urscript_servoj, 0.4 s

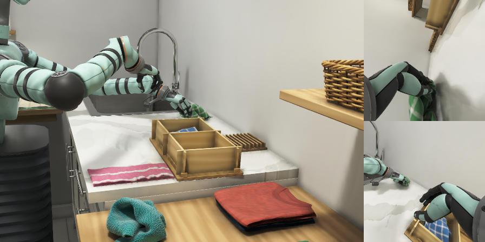R joints 60 79 -33 121 93 -68 80, 507 -188 189, 10 44 -89, 98 10 15, 24, tips 13 21 105, 18 57 106, 3 58 105. L joints 67 21 -35 56 63 -37 -26, 732 28 33, 59 -7 -80, -43 81 -40, 0, tips 13 -30 106, 20 -41 105, 4 -43 107. Torso joints 239. Base. Camera 167 -1450 443, 33 90 -27, 94 -34 3
servoj([1.0555, 1.3783, -0.5821, 2.1194, 1.6204, -1.1784, 1.4015]) # right
rq_move(180) # right
set_thumb([0.013, 0.021, 0.105]) # right
set_index([0.018, 0.057, 0.106]) # right
set_middle([0.003, 0.058, 0.105]) # right
servoj([1.1650, 0.3586, -0.6163, 0.9822, 1.1036, -0.6418, -0.4554]) # left
rq_move(255) # left
set_thumb([0.013, -0.030, 0.106]) # left
set_index([0.020, -0.041, 0.105]) # left
set_middle([0.004, -0.043, 0.107]) # left
set_torso([0.239])
set_base([0.000, 0.000, 0.0000])

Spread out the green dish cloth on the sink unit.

set_index([0.018, 0.058, 0.106]) # right
servoj([1.1736, 0.3907, -0.5998, 1.0725, 1.0831, -0.7385, -0.3390]) # left
set_thumb([0.014, -0.047, 0.100]) # left
set_index([0.017, -0.032, 0.101]) # left
set_middle([0.004, -0.035, 0.103]) # left
set_base([0.000, 0.000, 0.0001])
